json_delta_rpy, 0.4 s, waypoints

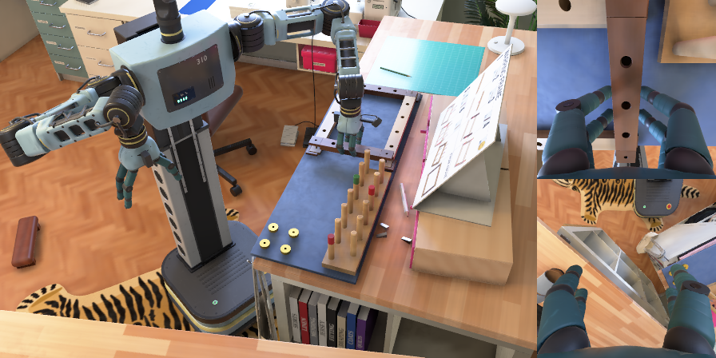R 401 -301 1218, 0 0 -100, 0 100 0, 112, tips 19 -66 131, 19 66 131, -19 66 131, -19 -66 131. L 424 325 976, 1 1 -100, 48 -88 -1, 30, tips 19 22 130, 19 -24 131, -19 -23 131, -19 23 131. Base. Camera 1314 -574 2049, -61 40 -69, 62 78 -9

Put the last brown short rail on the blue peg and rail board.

{"right": {"position": {"x": -0.2, "y": 0.0, "z": 0.1}, "rotation": {"roll": 0.1, "pitch": 0.0, "yaw": 0.0}, "thumb": {"thumb_x": 0.0, "thumb_y": 0.1, "thumb_z": 0.0}, "index": {"index_x": 0.0, "index_y": -0.1, "index_z": 0.0}, "middle": {"middle_x": 0.0, "middle_y": -0.1, "middle_z": 0.0}, "ring": {"ring_x": 0.0, "ring_y": 0.1, "ring_z": 0.0}}, "left": {"position": {"x": 0.1, "y": -0.8, "z": -12.2}, "rotation": {"roll": 0.1, "pitch": 0.0, "yaw": 0.0}, "grip": 0.13, "thumb": {"thumb_x": 0.0, "thumb_y": -15.6, "thumb_z": -5.4}, "index": {"index_x": 0.0, "index_y": 25.5, "index_z": -9.6}, "middle": {"middle_x": 0.0, "middle_y": 26.4, "middle_z": -10.7}, "ring": {"ring_x": 0.0, "ring_y": -24.8, "ring_z": -9.6}}, "base": {"forward": -0.1, "left": 0.0, "turn_left": 0.0}}
